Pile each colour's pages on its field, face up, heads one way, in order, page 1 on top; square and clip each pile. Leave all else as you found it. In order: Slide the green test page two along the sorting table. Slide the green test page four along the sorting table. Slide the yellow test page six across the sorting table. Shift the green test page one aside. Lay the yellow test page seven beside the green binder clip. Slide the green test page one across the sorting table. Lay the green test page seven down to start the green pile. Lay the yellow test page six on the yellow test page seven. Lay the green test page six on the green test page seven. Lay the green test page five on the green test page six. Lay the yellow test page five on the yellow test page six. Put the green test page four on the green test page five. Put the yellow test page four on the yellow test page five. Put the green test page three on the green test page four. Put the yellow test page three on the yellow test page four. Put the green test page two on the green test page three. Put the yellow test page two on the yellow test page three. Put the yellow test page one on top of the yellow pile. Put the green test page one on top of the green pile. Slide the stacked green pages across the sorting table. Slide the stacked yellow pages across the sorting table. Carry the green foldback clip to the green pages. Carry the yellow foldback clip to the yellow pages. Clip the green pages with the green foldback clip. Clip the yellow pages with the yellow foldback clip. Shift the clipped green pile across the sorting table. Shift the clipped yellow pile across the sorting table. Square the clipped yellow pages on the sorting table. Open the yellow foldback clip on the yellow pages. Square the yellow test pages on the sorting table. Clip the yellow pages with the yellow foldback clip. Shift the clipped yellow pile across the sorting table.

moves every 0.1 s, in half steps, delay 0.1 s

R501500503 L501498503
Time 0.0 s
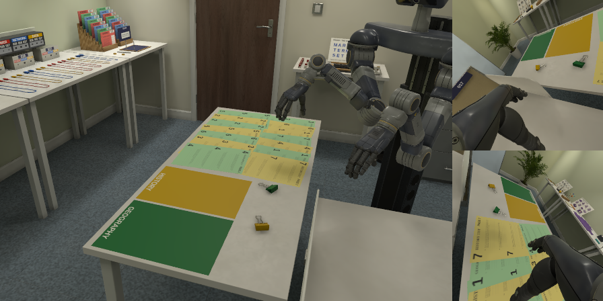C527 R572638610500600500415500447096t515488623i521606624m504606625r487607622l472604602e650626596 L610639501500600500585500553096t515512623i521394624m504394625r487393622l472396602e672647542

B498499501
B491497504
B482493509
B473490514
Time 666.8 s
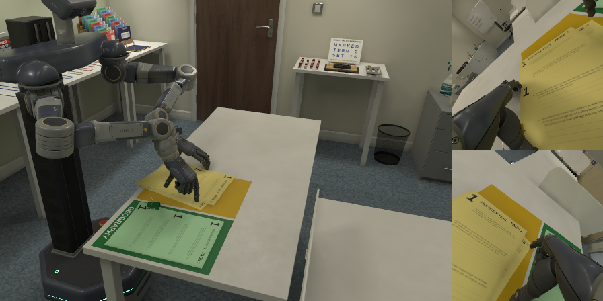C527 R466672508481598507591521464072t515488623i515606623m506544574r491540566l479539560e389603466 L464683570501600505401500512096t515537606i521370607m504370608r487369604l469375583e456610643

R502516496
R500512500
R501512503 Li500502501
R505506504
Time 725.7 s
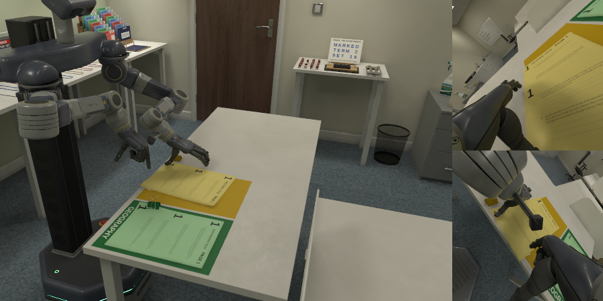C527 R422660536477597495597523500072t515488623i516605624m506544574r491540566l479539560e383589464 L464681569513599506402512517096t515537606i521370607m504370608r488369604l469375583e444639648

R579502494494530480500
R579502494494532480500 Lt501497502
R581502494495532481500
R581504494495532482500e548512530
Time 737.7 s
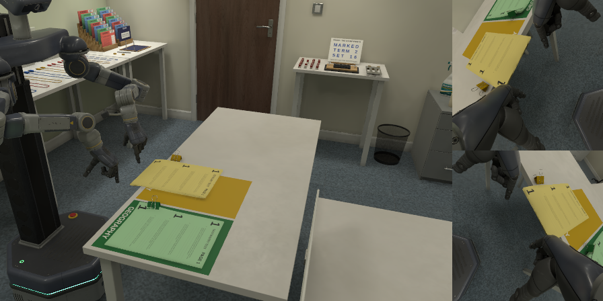C527 R389680542467594492591534523071t515488623i515604624m506544574r491540566l479539560e337602477 L404680595476594525435466567072t515512623i515395624m506456575r490460566l479461559e393637678

R592498475 L592498475
R557496484 L557498484
L514498498
R479492504 L477492507
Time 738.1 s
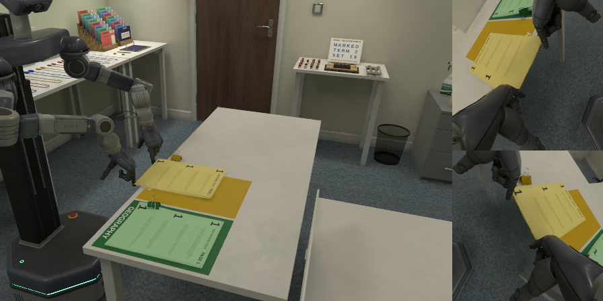C527 R405680538466594492591535523071t515488623i515604624m506544574r491540566l479539560e344602480 L419680590476594525435465567072t515512623i515395624m506456575r490460566l479461559e398634672

R461482509 L462480512e496496514
R467460510 L470454509e508480508
R483436508 L487432505e517468501
R495430507 L501428503498504499500
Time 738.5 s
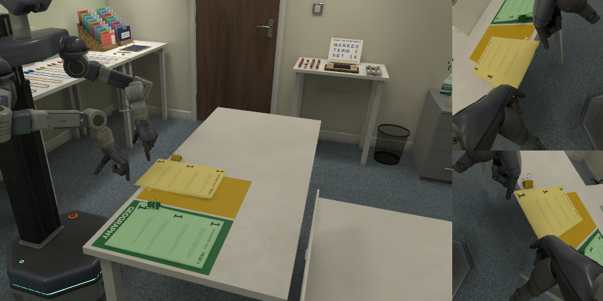C527 R399674539467594492591534523071t515488623i515604624m506544574r491540566l479539560e341600479 L413673592477594524434466568072t515512623i515395624m506456575r490460566l479461559e398632674

R500436511500502496500e497464501 L510436502496508498500
R505456519501504483500 L521458503490518498500
R505478528501506472500 L530480502484526497500
R506494536501508468500 L536492503480530496500
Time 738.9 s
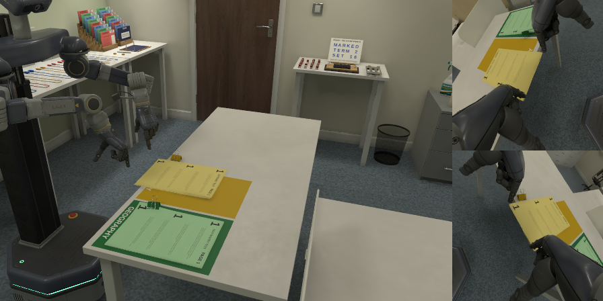C527 R400662542476597493595525521071t515488623i515604624m506544574r491540566l479539560e340592478 L417661592480596521441471576072t515512623i515395624m506456575r490460566l479461559e400627675

R508500536502508466500 L536496503481530494500
R509502539502508466500 L536498503483530495500
R509502539502508466500e522528510 L538498504482530496500
R510502537502508466500 L539498502480530496500
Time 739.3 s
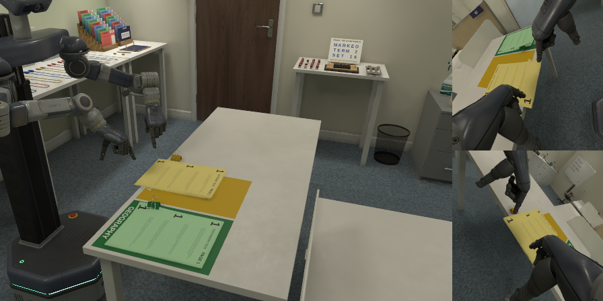C527 R403662551501600495599500515071t515488623i515604624m506544574r491540566l479539560e341596479 L426661592488599511460485590072t515512623i515395624m506456575r490460566l479461559e397631679

R510502537502508466500 L538498504481530494500
R509504539502508466500 L538498504481530494500
R510502537502508466500 L538498504481530494500
R510502537502510466500e536556533 L536498503481530494500
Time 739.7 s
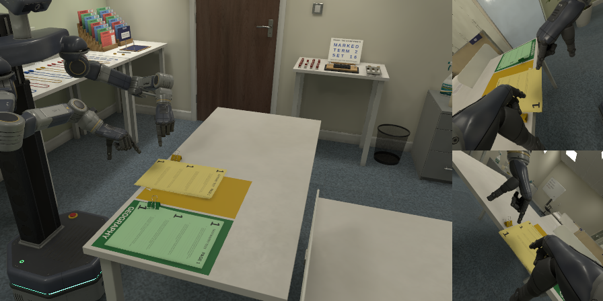C527 R406663559526597496596475509071t515488623i515604624m506544574r491540566l479539560e347607482 L435660592492600498482500598072t515512623i515395624m506456575r490460566l479461559e394634679

R510502537500510465500 L538496504481530494500e511498485
R512502538500508465500 L539496502481530494500
R512504538502508466500 L539496502481530494500
R510504537502508466500 L538498504483530495500
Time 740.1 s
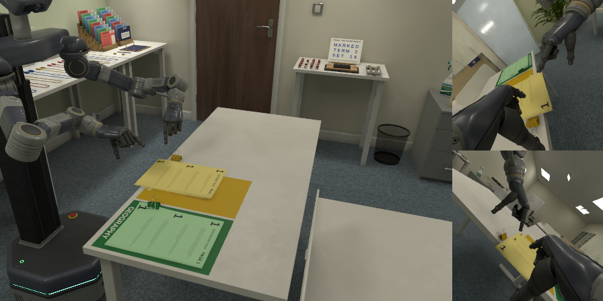C527 R409663567549587495587451502071t515488623i515604624m506544574r491540566l479539560e354619490 L444660592495599485505515599072t515512623i515395624m506456575r490460566l479461559e396634676

R510504537500508465500 L536498503483528495500
R509504539500508465500 L520498500489518495500
R509504539502508466500e526538560 L504498500
R511506540502508466500
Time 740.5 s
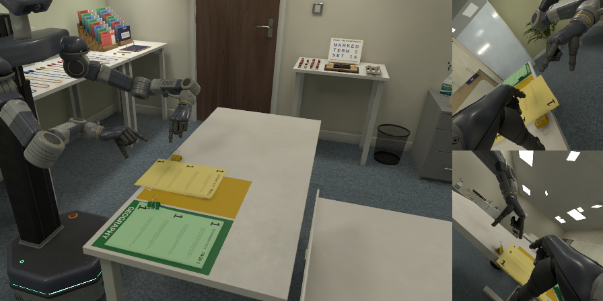C527 R413664576570571492571430496071t515488623i515604624m506544574r491540566l479539560e360631502 L450660592495597476522524594072t515512623i515395624m506456575r490460566l479461559e400632670

R511504535501508468500e507544553
R504502521502504481500
hold
R499500497
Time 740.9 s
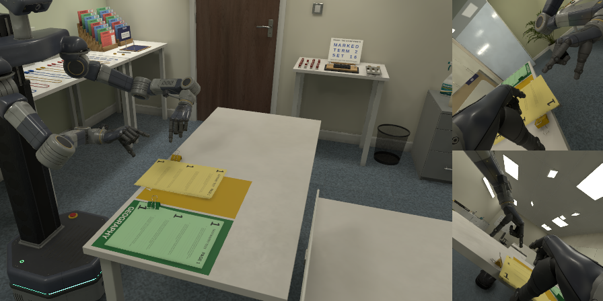C527 R415664582581558490557418492071t515488623i515604624m506544574r491540566l479539560e363639513 L450660593495597476522524595072t515512623i515395624m506456575r490460566l479461559e400632670

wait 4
R498498499
hold
R496496498 L496498498
hold
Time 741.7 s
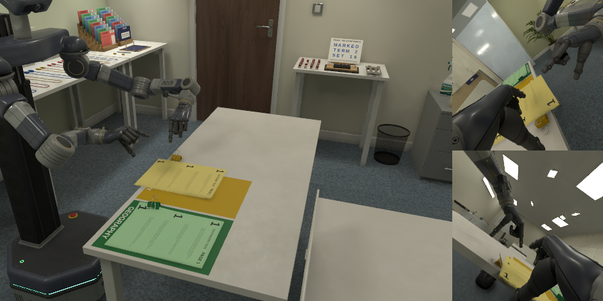C527 R415664582581558490557418492071t515488623i515604624m506544574r491540566l479539560e363639513 L450660592495597476522524595072t515512623i515395624m506456575r490460566l479461559e400632670

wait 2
Lt502499500i500499500
Lt524485503i502491496m499500509r500500502
Lt552456494i505480490m498485536r500499521l500500510
Lt558427475i509464476m497438550r496468550l494488534
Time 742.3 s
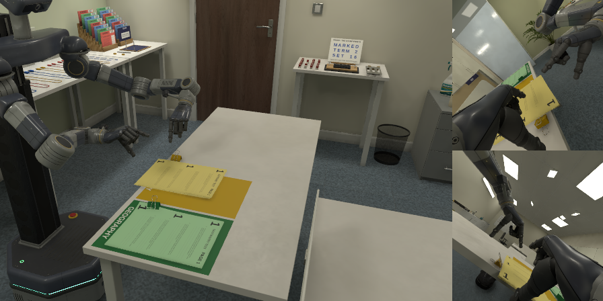C527 R415664582581558490557418492071t515488623i515604624m506544574r491540566l479539560e363639513 L450660592495597476522524595069t521509624i516394624m506457576r490460567l479461559e400632670

Lt530411456i509469476m499396520r492415542l485450543
Lt492423456i507481483m500410494r492398508l480424521
Lt478453471r497426482l484432494
Lt486482488i501500500m501489491r501480489l493468488
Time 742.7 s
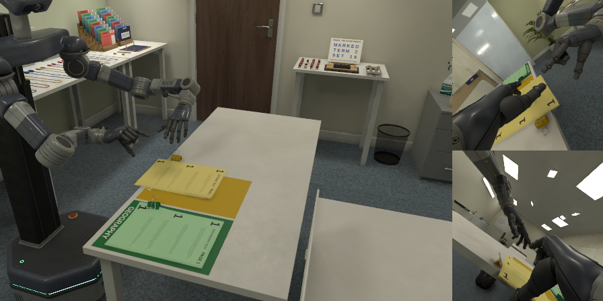C527 R415664582581558490557418492071t515488623i515604624m506544574r491540566l479539560e363639513 L450660592495597476522524595040t575417586i525361602m504363616r483385618l464418606e400632670

Lt497500502i499528516m500508506r501502501l499490493
Lt499513514i496575511m500561519r502539519l502511508
Lt491524522i495593474m501601491r505585501l510550511
Lt478532523i496565447m501592450r507594459l518577484
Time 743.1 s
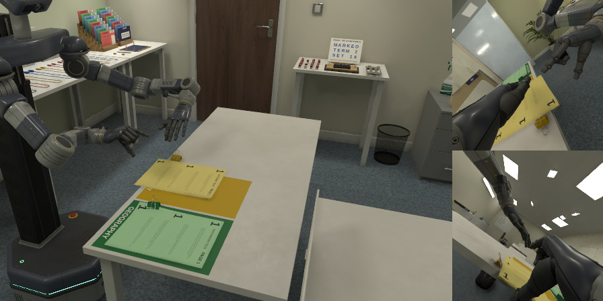C527 R415664582581558490557418492071t515488623i515604624m506544574r491540566l479539560e363639513 L450660592495597476522524595007t560402580i525393620m504369619r483371611l459385593e400632670

Lt476523514i498525454m502549443r505562442l516563455
Lt484513506r502517453l512529455
Lt495504500i500500494
Lt499503500i500499496m500499494r500499493
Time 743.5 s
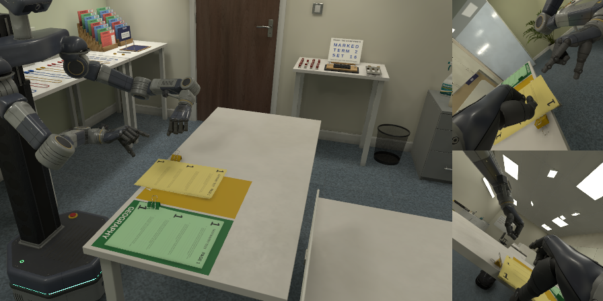C527 R415664582581558490557418492071t515488623i515604624m506544574r491540566l479539560e363639513 L450660592495597476522524595000t536432602i520459568m505461570r490463565l478464563e400632670

Lr500500498l500499496
Lt499502500i500500498r500500499
Lt501501499
Lt499500500
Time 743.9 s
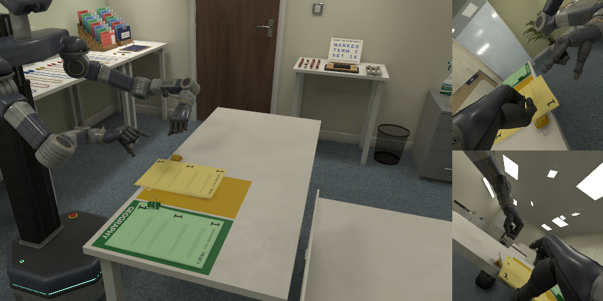C527 R415664582581558490557418492071t515488623i515604624m506544574r491540566l479539560e363639513 L450660592495597476522524595000t535435602i520458564m505460564r490463559l478463555e400632670

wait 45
Lt499504505i500505510
Lt497523517i500501537m500499503r500499501
Lt491550524i499474559m501498506r500499503l501499501
Lt487561516i499442552m501499507l501499503
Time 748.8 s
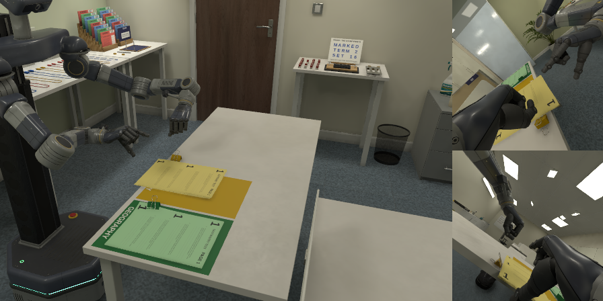C527 R415664582581558490557418492071t515488623i515604624m506544574r491540566l479539560e363639513 L450660592495597476522524595000t534442609i520463575m505460565r490462559l478463555e400632670

Lt484553504i498434525m501499506r500498505
Lt487532497i495460502m500498505
Lt492516497i496483496r500499503l501500502
hold
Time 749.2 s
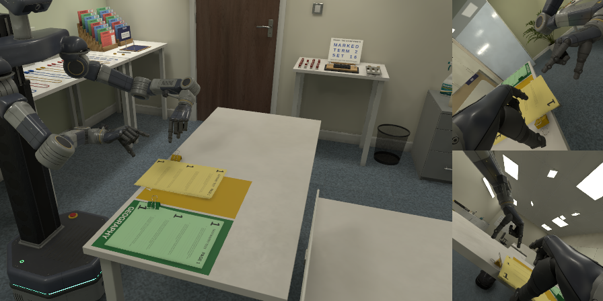C527 R415664582581558490557418492071t515488623i515604624m506544574r491540566l479539560e363639513 L450660592495597476522524595062t518506625i518399626m506458573r490461564l478462558e400632670

Lr500500501
Ll500499501
hold
hold
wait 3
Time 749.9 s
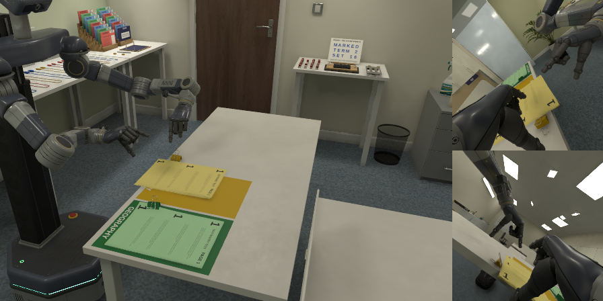C527 R415664582581558490557418492071t515488623i515604624m506544574r491540566l479539560e363639513 L450660592495597476522524595070t515512623i515397625m506457574r490460566l479461560e400632670

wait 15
R509488474502506514500 L512500499504486502500
R522478446505510528500 L525500498507470503500
R523472438507508534500 L529500498509466504500
R523472438507508534500e481466448 L529500500509466504500e504488506
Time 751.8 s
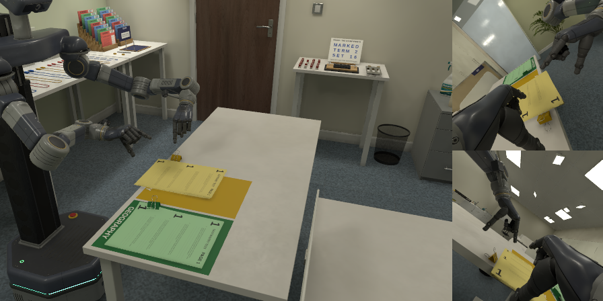C527 R418662574571569487568427487071t515488623i515604624m506544574r491540566l479539560e361636508 L454660592496598479507521598070t515512623i515397625m506457574r490460566l479461560e400632670

R525474439507510534500e483466455 L529502500509466504500
R526476441507510534500e484470462 L530502500509466504500
R530480443507510534500e486472468 L530500500509466504500
R534488443506510536500e492472474 L529500500509466504500
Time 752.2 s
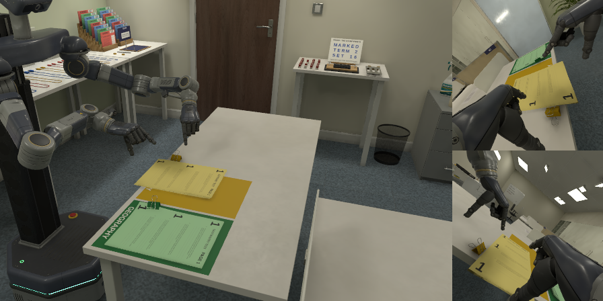C527 R423657561550586487583448479071t515488623i515604624m506544574r491540566l479539560e357629497 L461661593497599485481514597070t515512623i515397625m506457574r490460566l479461560e400630671

R542496444506508536500e498476486 L529500500510466502500
R549504449507508534500e505476493 L529502500510466502500
R553510449507508534500e513474501 L529500498509466504500
R557514451506508536500e520476509 L530500500509466504500
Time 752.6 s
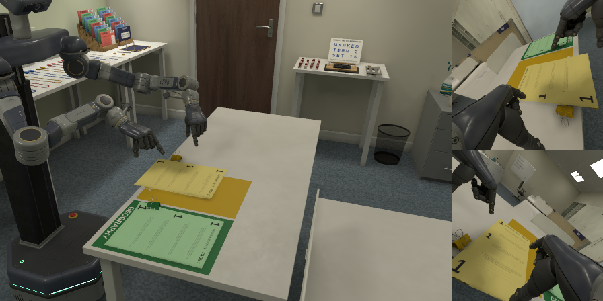C527 R433657549524596489592473471071t515488623i515604624m506544574r491540566l479539560e356624494 L468661593496600492456506590070t515512623i515397625m506457574r490460566l479461560e402626670

R559516452506508536500e529478519 L530500500509466504500
R554516458506506531500e531480525 L529502500509466504500
R531508474503504517500 L529500500510466502500
R507502490500502504500 L529500500510466502500
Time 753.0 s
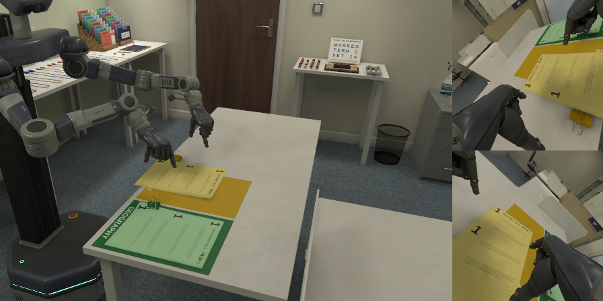C527 R444661539499600493594498465071t515488623i515604624m506544574r491540566l479539560e361618497 L475662593494600498434498575070t515512623i515397625m506457574r490460566l479461560e405622667

L529502500509466504500
L527506499509466504500
L524512500510466502500
L522518501508468501500
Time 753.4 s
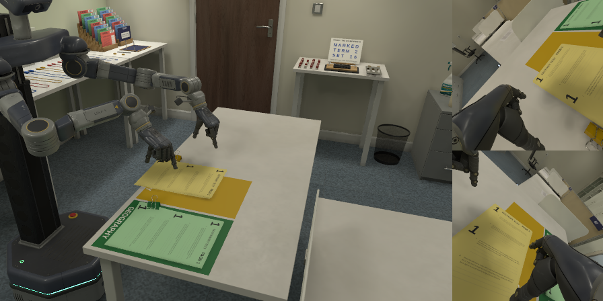C527 R444661539498600493594499465071t515488623i515604624m506544574r491540566l479539560e362618498 L482663593491600503417491555070t515512623i515397625m506457574r490460566l479461560e408617660

L517528501505480502500
L511538500
L504548502
L497550501e495518491
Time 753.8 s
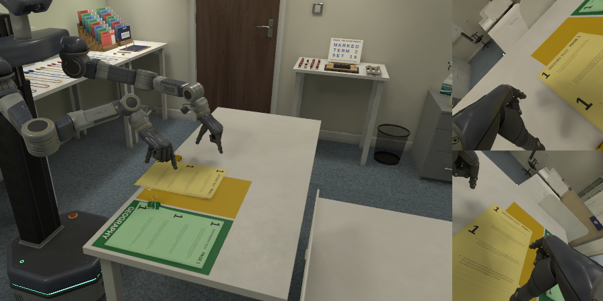C527 R444661539498600493594499465071t515488623i515604624m506544574r491540566l479539560e362618498 L486671593489599505411487544070t515512623i515397625m506457574r490460566l479461560e409617654

L497538501
L498522499
L496510500
L495502496
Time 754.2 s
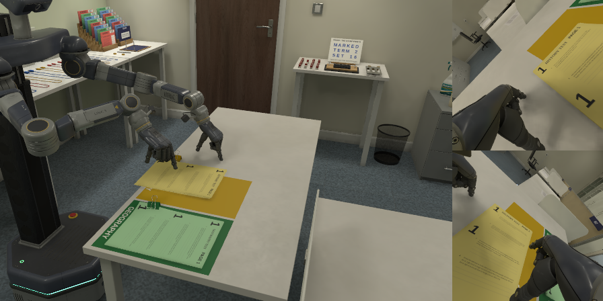C527 R444661539499600493594499465071t515488623i515604624m506544574r491540566l479539560e362618498 L486678593489599505411488544070t515512623i515397625m506457574r490460566l479461560e408621653

L490502469i500497499
R500498500 L481500435i500496499
L472500409i501496499
L470500406
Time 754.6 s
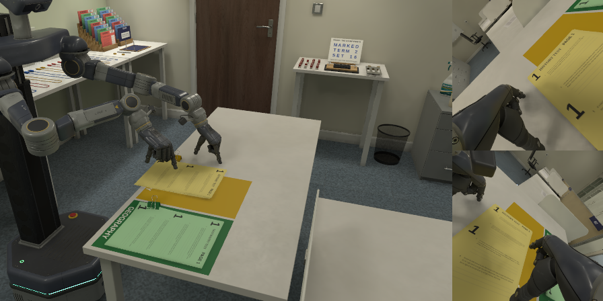C527 R444661539498600492594499465071t515488623i515604624m506544574r491540566l479539560e362618498 L483678584489599505411488544072t515512623i514394624m506457574r490460566l479461560e408621648

L478500440i502499500
L492498483
L502488516
L507476534i501501501e505488524
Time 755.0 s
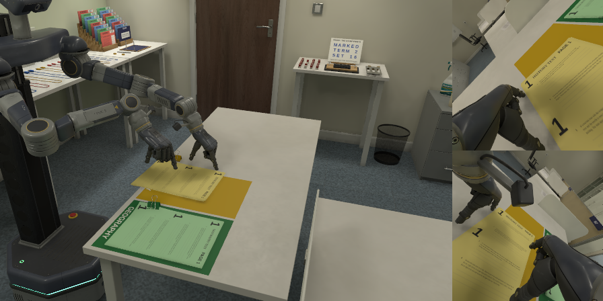C527 R444661538499600493594499465071t515488623i515604624m506544574r491540566l479539560e362618498 L480678573489599506411488544073t515512623i515392623m506457574r490460566l479461560e408620639

L509456548e507480538
R497498501 L511438555i499501500e505476544
L512428558e507470538
L511432555
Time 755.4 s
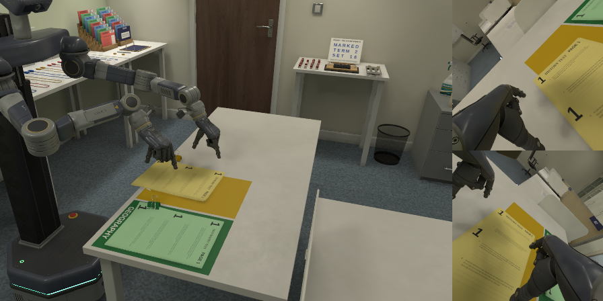C527 R444661539499600493594499465071t515488623i515604624m506544574r491540566l479539560e362618498 L483667584489599505411488544072t515512623i516394623m506457574r490460566l479461560e409616647

L507458534
L501486512
hold
hold
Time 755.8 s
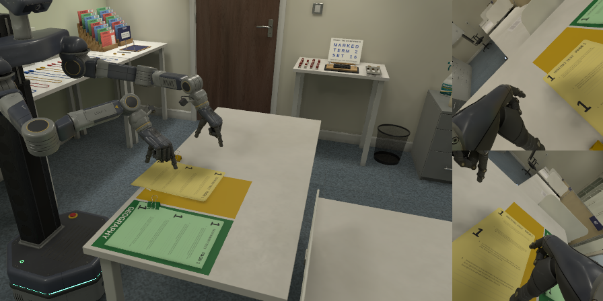C527 R444661539498600493594499465071t515488623i515604624m506544574r491540566l479539560e362618498 L485660590489599505411488544072t515512623i515394623m506457574r490460566l479461560e410612653

hold
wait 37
R502500495502498501500 L498500495
R523508467503488503500 L500516471499504497500
R548516436506476507500 L502534446499510497500
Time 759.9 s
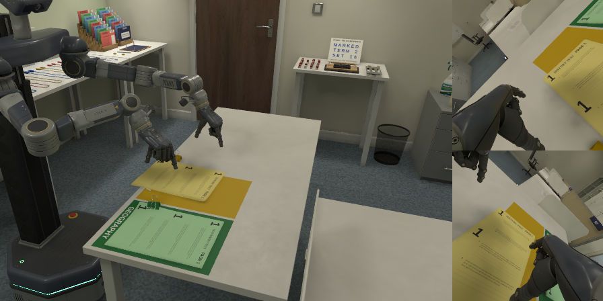C527 R445661538498600493594499465071t515488623i515604624m506544574r491540566l479539560e362618498 L485660590489599505411488544072t515512623i515394623m506457574r490460566l479461560e410612652

R560520419508472508500 L502542435501512498500
R561520417508472506500 L503540438499510497500
R555518426508474506500 L501538459499506497500
R551516433507474505500 L498538479499504497500
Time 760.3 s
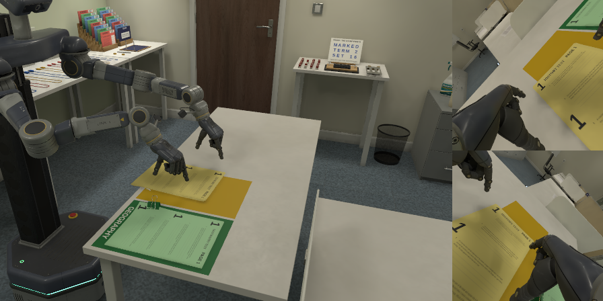C527 R457666522493600497598507484071t515488623i515604624m506544574r491540566l479539560e361619497 L486669577491599505415489551072t515512623i515394623m506457574r490460566l479461560e409615639

R542522449505480502500 L499534493
R528534466504488502500 L499530497
R514538484500492500500 L496522500500500500500
R503536497 L496516500
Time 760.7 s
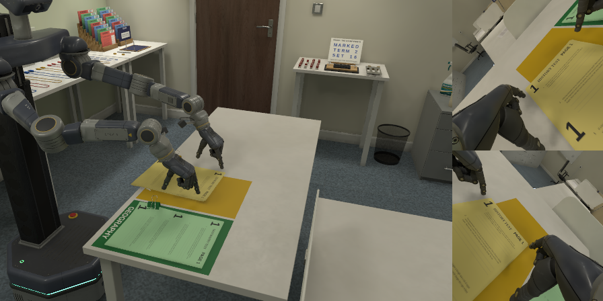C527 R466671510489599500599511499071t515488623i515604624m506544574r491540566l479539560e367618505 L487677573492600505415490552072t515512623i515394623m506457574r490460566l479461560e408618634

R499528502 L495508502
R497520503
R499512502 L496506500i501501501
L495506496
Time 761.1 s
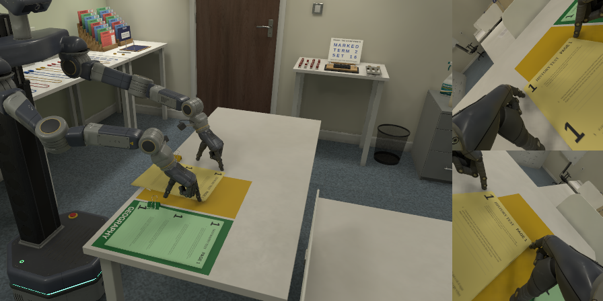C527 R467678510490599500599510501071t515488623i515604624m506544574r491540566l479539560e368621507 L487679573492600505415491553072t515512623i514393623m506457574r490460566l479461560e407619634

L492506494i502501500
L492506492
Ri500503499 L491506491
L490506493i503501501
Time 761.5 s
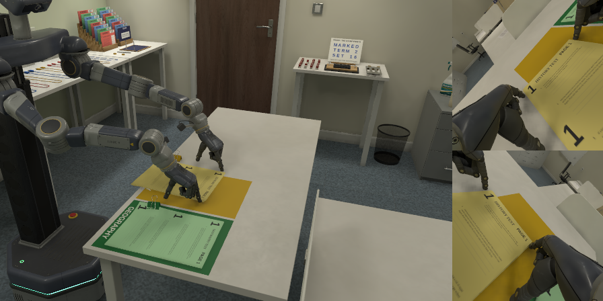C527 R467678510490599500599510501071t515488623i515604624m506544574r491540566l479539560e368621508 L487679572493600505415492552072t515512623i514394623m506457574r490460566l479461560e407619632

L491506496i503502501
Ri500502499 Li504504502
R497500501 Li504505502
Li504507503
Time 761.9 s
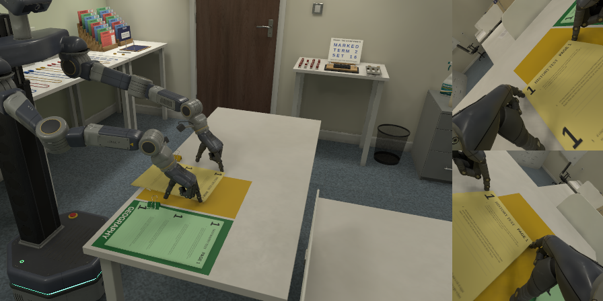C527 R467679510490599500599510501072t515488623i515606624m506544574r491540566l479539560e368621508 L486679571493600505415492552072t515512623i514393623m506457574r490460566l479461560e407619631

Li504508503
Li504510503
Li503511503
L488506501i503511503
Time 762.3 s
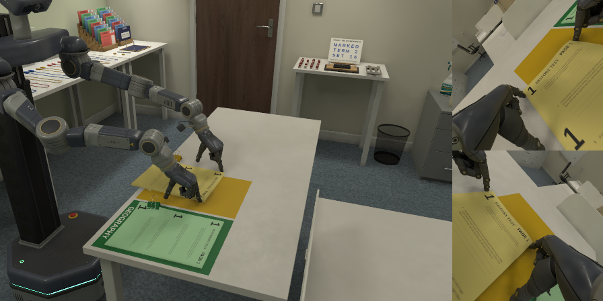C527 R467679510490599500599510501071t515488623i515605624m506544574r491540566l479539560e368621507 L487679571494600504415492552071t515512623i516396624m506457574r490460566l479461560e407619631

Ri501503499 Li502511503
Li502511503
Ri500504499
hold
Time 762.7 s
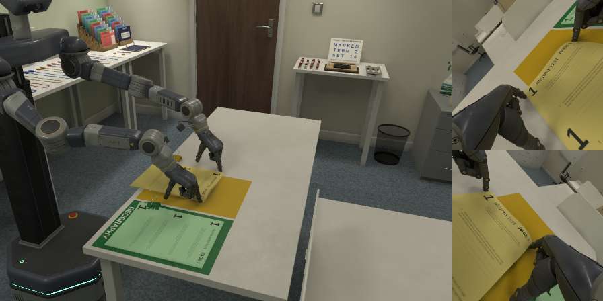C527 R467679510490599500599510501072t515488623i516606624m506544574r491540566l479539560e368621507 L486678570494600504415492552069t515512623i516399625m506457574r490460566l479461560e407619632

hold
Li501509502
hold
Ri501500500
hold
Ri501499501 Li500508502
Ri500499501
hold
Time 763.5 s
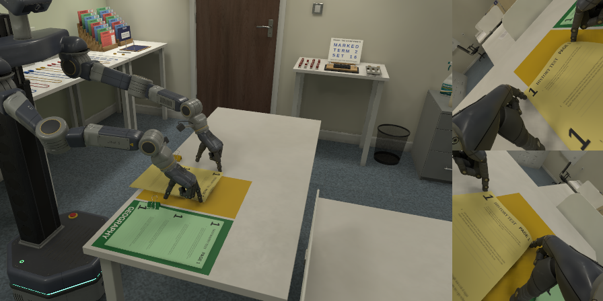C527 R467679510490599500599510500073t515488623i515608623m506544574r491540566l479539560e368621507 L486678570494600504415492552069t515512623i516400626m506457574r490460566l479461560e407619632

Ri500499501
Li500507501
Ri500498501 Li500506501
hold
